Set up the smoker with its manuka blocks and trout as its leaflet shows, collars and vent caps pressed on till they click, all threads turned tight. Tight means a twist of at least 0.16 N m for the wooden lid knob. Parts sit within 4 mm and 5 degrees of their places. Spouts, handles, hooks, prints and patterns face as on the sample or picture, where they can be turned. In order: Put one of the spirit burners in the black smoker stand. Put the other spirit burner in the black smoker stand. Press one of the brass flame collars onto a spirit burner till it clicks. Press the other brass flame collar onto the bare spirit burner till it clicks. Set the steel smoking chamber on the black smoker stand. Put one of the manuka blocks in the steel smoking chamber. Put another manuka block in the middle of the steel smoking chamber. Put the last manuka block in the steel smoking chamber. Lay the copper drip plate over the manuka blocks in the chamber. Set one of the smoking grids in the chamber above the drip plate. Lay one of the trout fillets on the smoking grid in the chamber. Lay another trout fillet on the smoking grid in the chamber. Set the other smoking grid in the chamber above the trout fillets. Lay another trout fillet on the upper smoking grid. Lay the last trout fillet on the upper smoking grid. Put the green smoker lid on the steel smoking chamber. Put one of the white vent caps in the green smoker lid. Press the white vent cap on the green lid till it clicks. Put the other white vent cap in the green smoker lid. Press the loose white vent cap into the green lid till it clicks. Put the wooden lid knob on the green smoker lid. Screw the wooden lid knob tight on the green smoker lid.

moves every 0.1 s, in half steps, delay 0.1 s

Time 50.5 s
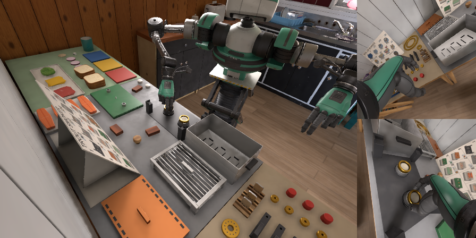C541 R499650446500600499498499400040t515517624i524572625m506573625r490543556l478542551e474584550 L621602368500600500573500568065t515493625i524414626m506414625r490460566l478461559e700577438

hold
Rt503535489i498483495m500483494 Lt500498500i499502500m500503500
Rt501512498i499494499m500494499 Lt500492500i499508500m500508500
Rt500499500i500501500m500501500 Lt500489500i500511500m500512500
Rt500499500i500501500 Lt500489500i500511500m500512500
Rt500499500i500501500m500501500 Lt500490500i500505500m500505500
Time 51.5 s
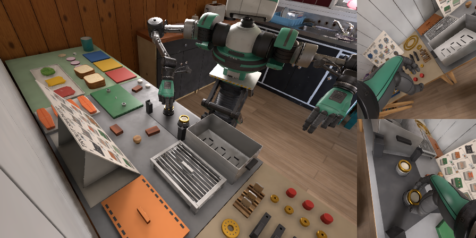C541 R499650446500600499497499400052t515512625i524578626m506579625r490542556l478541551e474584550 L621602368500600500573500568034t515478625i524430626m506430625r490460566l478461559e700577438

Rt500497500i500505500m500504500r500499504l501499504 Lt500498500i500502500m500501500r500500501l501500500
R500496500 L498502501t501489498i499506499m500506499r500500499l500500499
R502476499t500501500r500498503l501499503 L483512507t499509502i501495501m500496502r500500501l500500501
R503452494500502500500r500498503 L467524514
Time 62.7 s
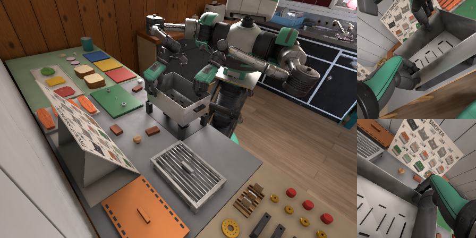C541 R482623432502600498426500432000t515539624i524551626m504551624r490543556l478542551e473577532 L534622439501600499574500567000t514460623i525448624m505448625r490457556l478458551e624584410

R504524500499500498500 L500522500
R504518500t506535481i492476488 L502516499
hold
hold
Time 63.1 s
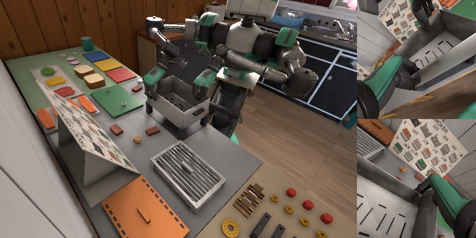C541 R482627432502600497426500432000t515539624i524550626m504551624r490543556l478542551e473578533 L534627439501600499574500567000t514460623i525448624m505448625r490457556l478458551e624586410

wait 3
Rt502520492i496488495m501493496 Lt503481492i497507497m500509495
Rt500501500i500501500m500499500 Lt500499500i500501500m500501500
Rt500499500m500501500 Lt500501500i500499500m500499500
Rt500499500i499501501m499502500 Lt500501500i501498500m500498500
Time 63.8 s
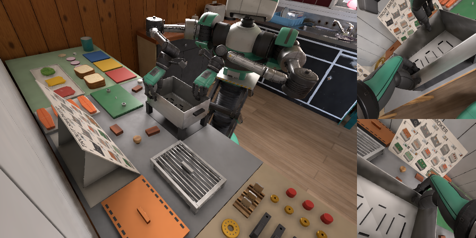C541 R482627432502600497426500432000t515537625i525551626m505551625r490543556l478542551e473578533 L534627439501600498574500567000t514463624i525448625m505448625r490457556l478458551e624586410

Rt500499499i499501500m499502499 Lt500500499i500497500m500497500
Rt500498499i499502500m499502499 Lt500501499i500497500m500497500
Rt500492499i500513500m500509500r500499502l500499503 L500500500t501507499i500491500m500491500r500502503l500501503
Rt500487500i501521499m501515501r500498506 Lt501514500i500486501m500486500r500503504
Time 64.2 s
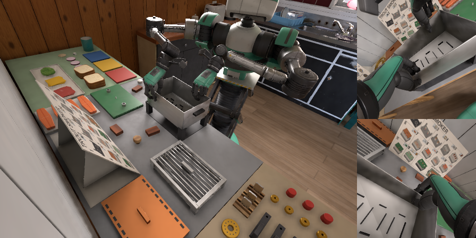C541 R482627432502600497427500432003t515535624i524552626m504554624r490543556l478542551e473578532 L533626439501600498574500567005t514465624i525445624m505444625r490457556l478459551e624586410

Rt500484500i499522497m502518501r500499505l501498506 Lt501511500i499488501m501488500r500502506l501502506
Rt500483501i499518499m502519501l500499503 Lt500506501r500501505
Rt500486500i499513500m501515500r500500502l500500503 Li499498500r500500504l500500503
Rt500493500m501509500r500500502l500500502 Lt500499500i499499500l500500502
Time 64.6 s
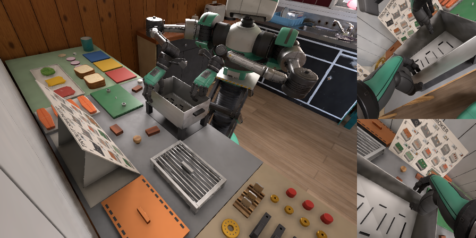C541 R482627432502600497427500432046t515516624i523578625m506577625r490541562l478540556e473578533 L533626439501600498574500567030t515477624i525431625m506431625r490460563l479461557e624586410

Ri500503500 Lt500499500r500500502
Rr500500503 Lr500500502
Rr500500503l501500501 Ll501500501
Rr500500503
R500490500r500499503 L500486500
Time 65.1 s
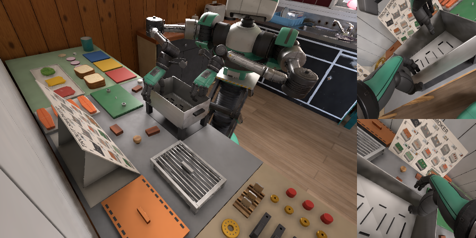C541 R482627432502600497427500432056t515511624i523583625m506582625r490541564l478540558e473578532 L534626439501600498574500567030t515476624i524431625m506431625r490460566l479461559e624586410

R500468500r501499503l500499501 L500464500
R495442496500488500500 L513444490
R489426493500470500500r500500499e501474513 L535434473e539466492
R481432488500450500500 L557444456e569472488
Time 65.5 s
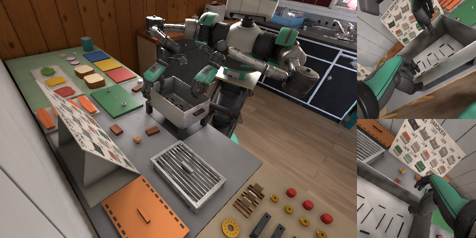C541 R481619432503600498431500428056t515511624i523583625m506582625r491540567l478539559e473575534 L535618437501600498574500568030t515476624i524431625m506431625r490460566l479461559e628581409

R477456483499436503500 L573464442e594488490
R473482481498430501500 L582484434e607502498
R472492479498428501500 L583488432e612502507
R471500482498428501500 L584490433e608502516
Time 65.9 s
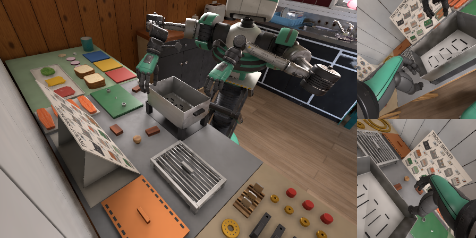C541 R477611428503600499469500405056t515511624i523583625m506582625r490540566l478539560e473575536 L550612425501600498574501567030t515476624i524431625m506431625r490460566l479461559e649580408

R472508484498428501500 L585490435e606498524
R473512481498428501500 L584490433
R473516481499428503500 L581488433
R473528481499428503500 L582490434502498499500
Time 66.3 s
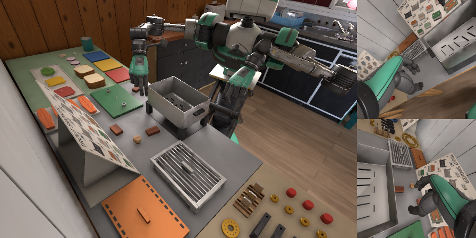C541 R471613424502600499520499402056t515511624i523583625m506582625r490540566l478539560e473578528 L568609411501600498574500567030t515476624i524431625m506431625r490460566l479461559e671580415

R471540482498428501500 L584488433
R475560484498436501500 L584488433
R481582488498452501500 L584488433
R489598493499472503500e517532461 L582488434
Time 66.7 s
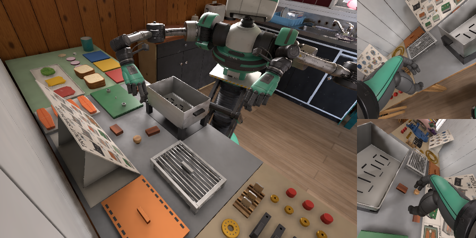C541 R465623421502600500563498422056t515511624i523583625m506582625r490540566l478539560e478584513 L585607397501600499573500568030t515476624i524431625m506431625r490460566l479461559e687579425

R495604499499488503500e511534482 L582488434
R498590501e506534494 L582488434
R499570503e504528500 L585488435502500499500
R498542501 L583490436
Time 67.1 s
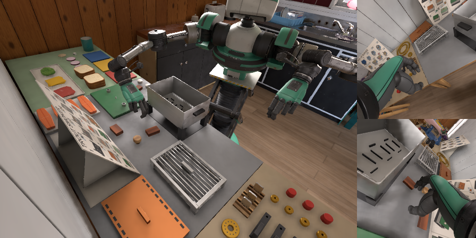C541 R464643420501600500570499428056t515511624i523583625m506582625r490540566l478539560e479591510 L603605383501600499573500568030t515476624i524431625m506431625r490460566l479461559e696578434

R500518500 L582488434
L571490443
R500498500 L556492457
L533494474
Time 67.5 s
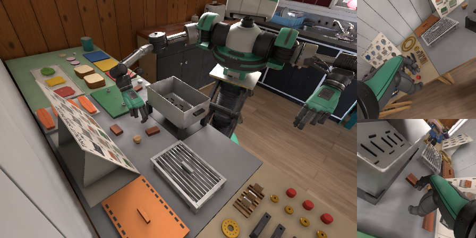C541 R464647420501600499570499428056t515511624i523583625m506582625r490540566l478539560e480592510 L619603370501600500573499568030t515476624i524431625m506431625r490460566l479461559e699577438

L515498489
hold
hold
L500498500
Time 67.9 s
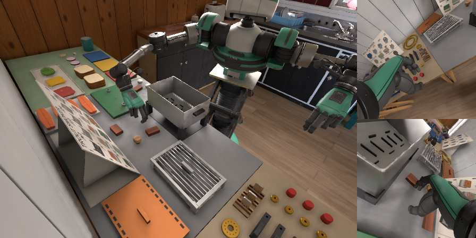C541 R464647420501600499570499428056t515511624i523583625m506582625r490540566l478539560e480592510 L621603368501600500573499568030t515476624i524431625m506431625r490460566l479461559e700577438

B502499500
B508495500
B517490500
B525485500
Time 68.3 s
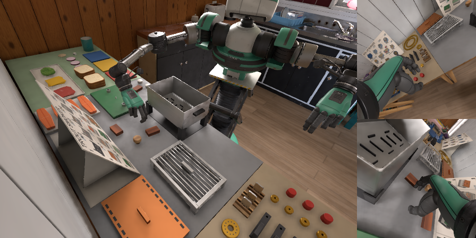C541 R460646418500600499570499428056t515511624i523583625m506582625r490540566l478539560e476592508 L618602366501600500573499568030t515476624i524431625m506431625r490460566l479461559e696577436

B531481500
B534479500
B534480500
B530482500
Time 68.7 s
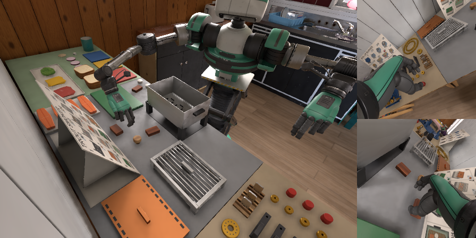C541 R446647411501600499569499428056t515511624i523583625m506582625r490540566l478539560e462592501 L604603358502600500573499568030t515476624i524431625m506431625r490460566l479461559e682577429

B524485500
B516490500
B507496500
hold
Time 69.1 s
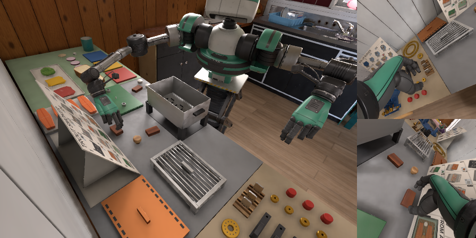C541 R438648407501600500569499428056t515511624i523583625m506582625r490540566l478539560e454592497 L595603354502600500573498568030t515476624i524431625m506431625r490460566l479461559e674577425

L506498503499500503500
hold
hold
hold
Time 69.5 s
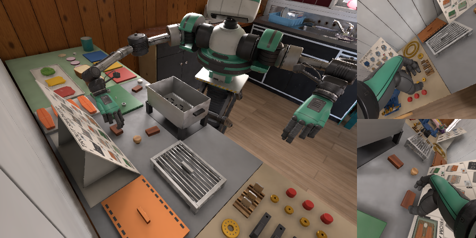C541 R440647407501600499570499428056t515511624i523583625m506582625r490540566l478539560e455592497 L597602355501600500573500568030t515476624i524431625m506431625r490460566l479461559e675577425

hold
hold
hold
R501508502t500495500i500505500m500505500
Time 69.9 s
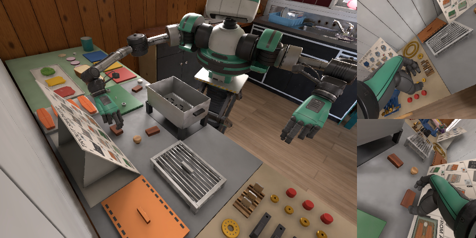C541 R439647407501600499569499428056t515511624i523583625m506583625r490540566l478539560e455592497 L596602355501600500573500568030t515476624i524431625m506431625r490460566l479461559e675577425

R501516502t500491500i500509500m500509500
R501514502
R503504501
hold
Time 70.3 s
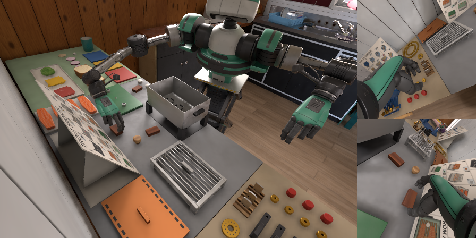C541 R440649408501600499569499428073t514503624i523591625m506591625r490540566l478539560e455593497 L596602355501600500573499568030t515476624i524431625m506431625r490460566l479461559e675577425

hold
hold
hold
R498512501
R498522501503500501500
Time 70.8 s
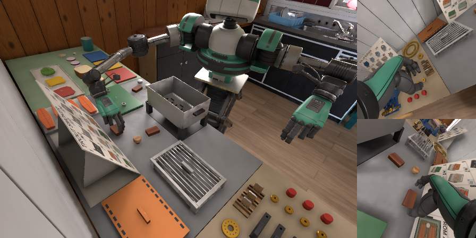C541 R440649408501600499570499428074t514503624i523591625m506591625r490540566l478539560e455593497 L596602355501600500573499568030t515476624i524431625m506431625r490460566l479461559e675577425

R500530500
R499528498500500500500
R500518500
R500506500
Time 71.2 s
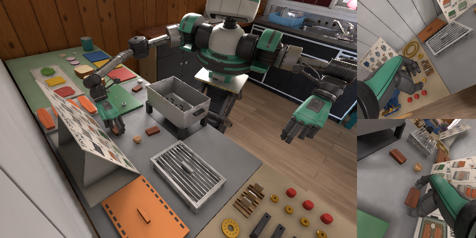C541 R439655408501600500569500428074t514503624i523591625m506591625r490540566l478539560e456595496 L596602355501600500573499568030t515476624i524431625m506431625r490460566l479461559e675577425

hold
hold
Rt501505500i500497500m500497500
Rt501507500i500494500m500495500
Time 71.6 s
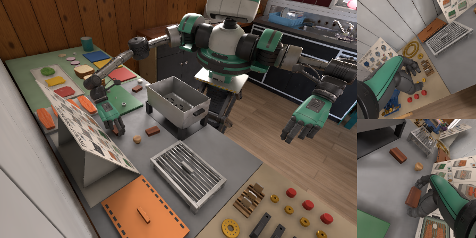C541 R439656408501600500569500428072t515504624i523591625m506591625r490540566l478539560e456595496 L596602355501600500573500568030t515476624i524431625m506431625r490460566l479461559e675577425

Rt500507500m500495500
Rt500506500i500495500m500495500
Rt500505500i500495500m500495500
Rt500504500i500495500m500495500
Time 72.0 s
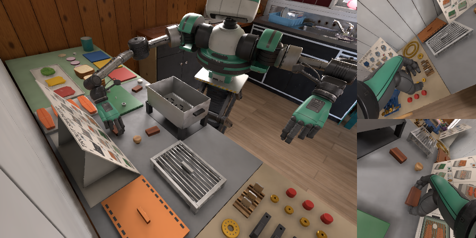C541 R439656408501600500569500428058t515511624i523584625m506584625r490540566l478539560e456595496 L596602355501600500573499568030t515476624i524431625m506431625r490460566l479461559e675577425

Rt500501500i501500500m500499500
Rt500512499i500496500m500496499r500500499l501500499
Rt501523497i499490499m500491498r500500497l501500497
Rt502530494i499485498m500486497
R500496500t502528495i499485499r500500497l501500497
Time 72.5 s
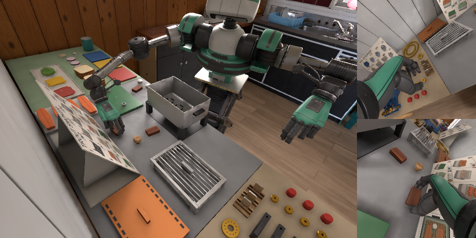C541 R439656408501600500569500428055t515513624i524583625m506583625r490540564l479539557e456595496 L596602355501600500573499568030t515476624i524431625m506431625r490460566l479461559e675577425

R500474500t502529494i499484498m499484497r500500497l501501497
R500448500r500500497
R501418502t503530494r500500497l500500498
R502400503m500486497r500500497l500500498e486456512
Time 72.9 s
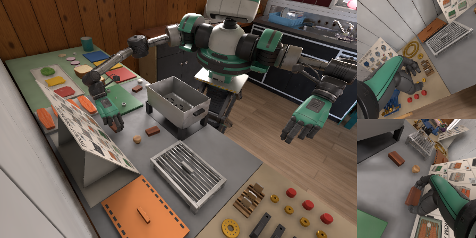C541 R439646408501600500569500428054t515513624i524582625m506582625r490540560l479540554e455592497 L596602355501600500573499568030t515476624i524431625m506431625r490460566l479461559e675577425

R511392503500506500500e485452522
R526396506500516500500e481458536
R552410510503530501500r500501498l500501499
R575430515502542499500
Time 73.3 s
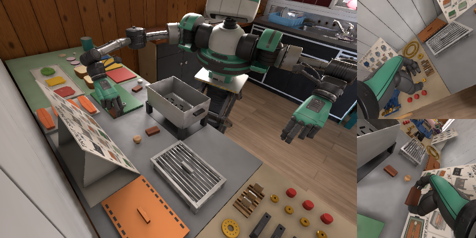C541 R445625409500600500561500421054t515513624i524582625m506582625r490540558l479540552e451583505 L596602355501600500573499568030t515476624i524431625m506431625r490460566l479461559e675577425

R593450518500552500500
R601464520500558500500r499501499l500501499
R609470521499560498500
R609472521499560498500
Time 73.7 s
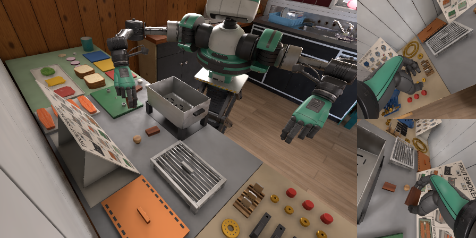C541 R465616412500600500525500403054t515513624i524582625m506582625r490541557l478541551e448578518 L596602355501600500573499568030t515476624i524431625m506431625r490460566l479461559e675577425

R609472521501560497500r500502499e501470502
R606472520502560499500e504466479
R605472518502560499500e509466456
R607472517500560500500e517464433
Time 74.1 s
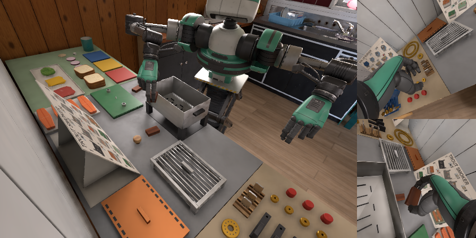C541 R487611417500600500483500402054t515513624i524582625m506582625r490543556l478542551e449572515 L596602355501600500573499568030t515476624i524431625m506431625r490460566l479461559e675577425

R607470517500560500500e526458416
R605474518500560500500e538456402
R603488519502560499500e553460391
R600508518502558499500e564470390
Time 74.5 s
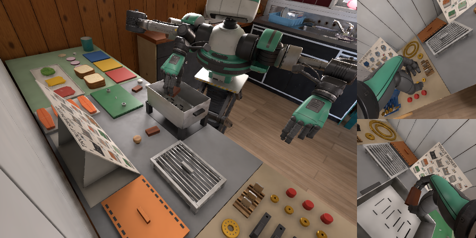C541 R509606420500600500443500418054t515513624i524582625m506582625r490543556l478542551e457563495 L596602355501600500573500568030t515476624i524431625m506431625r490460566l479461559e675577425

R574546513502544499500e557496410
R546580508502526499500e533522442
R519604505502512499500e515538466
R505604501
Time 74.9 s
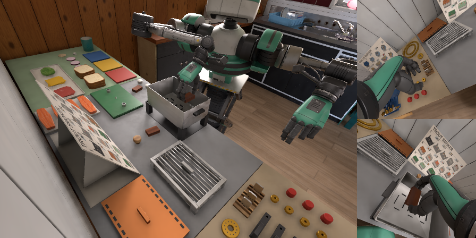C541 R521620422500600500426500432054t515513624i524582625m506582625r490543556l478542551e465566481 L596602355501600500573500568030t515476624i524431625m506431625r490460566l479461559e675577425

R499586503
R501560502
R501530502
hold
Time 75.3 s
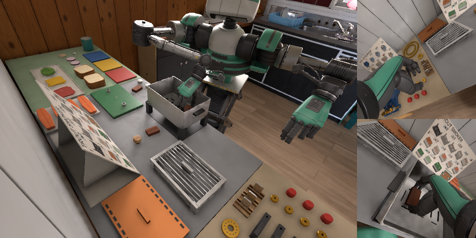C541 R521634423501600500426501433054t515513624i524582625m506582625r490543556l478542551e465572480 L596602355501600500573499568030t515476624i524431625m506431625r490460566l479461559e675577425

hold
hold
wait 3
R502504499497502499500
R503512498496502498500
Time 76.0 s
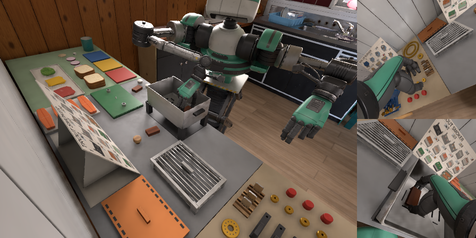C541 R521634422501600500426500433054t515513624i524582625m506582625r490543556l478542551e465573480 L596602355501600500573500568030t515476624i524431625m506431625r490460566l479461559e675577425

R503516498
R500516500499500498500
R500516500
R499516503
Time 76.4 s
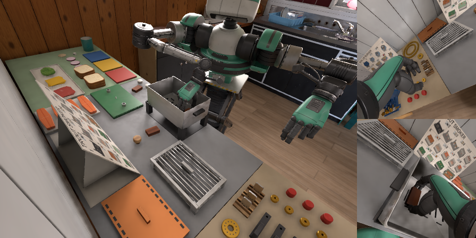C541 R521638422502600498426501433054t515513624i524582625m506582625r490543556l478542551e465575480 L596602355501600500573499568030t515476624i524431625m506431625r490460566l479461559e675577425

R501510502
R500504500
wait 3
Rt501516498i499492500m500493499
Rt501500500i500500501m500499500
Rt500499500i500501500m500501500
Rt500499500i500501500m500502500
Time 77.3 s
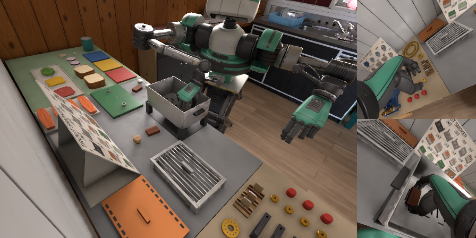C541 R521639422502600498426501433057t515511624i524583626m506583625r490543556l478542551e465575480 L596602355501600500573500568030t515476624i524431625m506431625r490460566l479461559e675577425

Rt500499500i500502499m500502500
Rt500498500i500503500m500503500
Rt500491500i500508500m500508500r500499504l500500502
Rm500507500l500499503
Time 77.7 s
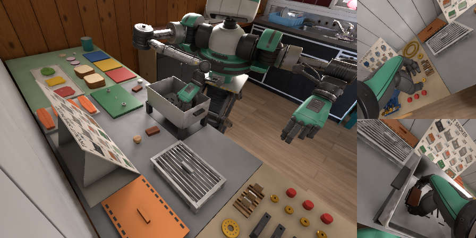C541 R521639422502600498426501433062t515509624i524586625m507586625r490543556l478542551e465575479 L596602355501600500573499568030t515476624i524431625m506431625r490460566l479461559e675577425

Rt500494500i500504500m500504500r500498507l501498506
Rt500499500
R500486500r500501503l500500503
R500462500r500500502l500500502e499478503
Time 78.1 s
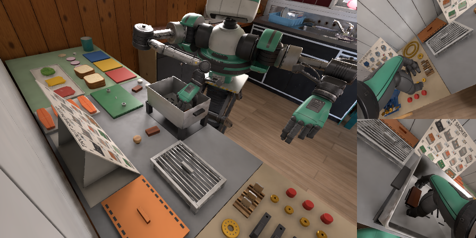C541 R521639422502600499426501433075t515502624i524592625m507592625r490541563l479540557e465575480 L596602355501600500573500568030t515476624i524431625m506431625r490460566l479461559e675577425

R500432500r500500502l500500502e500460507
R501406502
R491394501500498500500r500499501
R476398498500492500500r500499501
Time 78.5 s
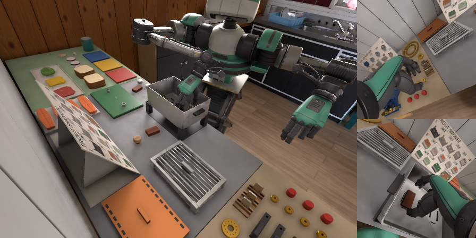C541 R521624422502600498426500433074t515502624i524592625m507592625r490541565l478540559e464567482 L596602355501600500573500568030t515476624i524431625m506431625r490460566l479461559e675577425

R448418490500482500500
R419452487501472502500
R398484483501466502500e448508594
R391504482500464500500
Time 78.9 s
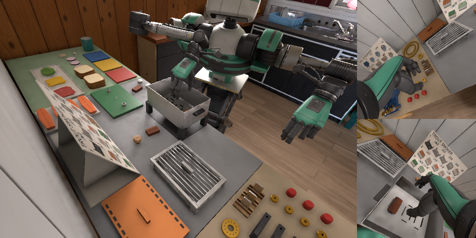C541 R508610420502600499437500423074t515502625i524592625m507592625r490540566l478540559e455565497 L596603355501600500573500568030t515476624i524431625m506431625r490460566l479461559e675577425

R391514482500464500500
R392516484498464501500
R390516489498464501500
R390516496498462501500
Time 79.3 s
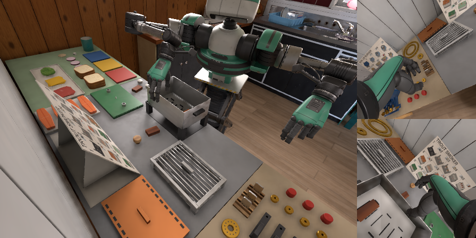C541 R482613416502600499462500408074t515502625i524592625m507592625r490540566l478540559e449571514 L596602355501600500573500568030t515476624i524431625m506431625r490460566l479461559e675578425

R391518503498462501500e491518565
R391518512498462501500
R393518522498462501500
R396520532501462502500
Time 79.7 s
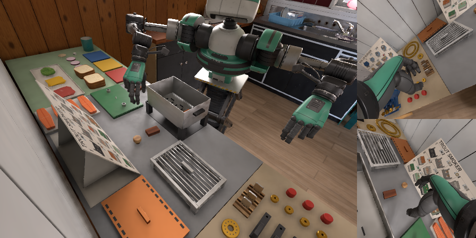C541 R462616418502600499485499401074t515502625i524592625m507592625r490540566l478540559e448575527 L596602355501600500573500568030t515476624i524431625m506431625r490460566l479461559e675577425

R406534533501466502500
R420556530498470501500
R442582524498478501500
R469598513e500520504
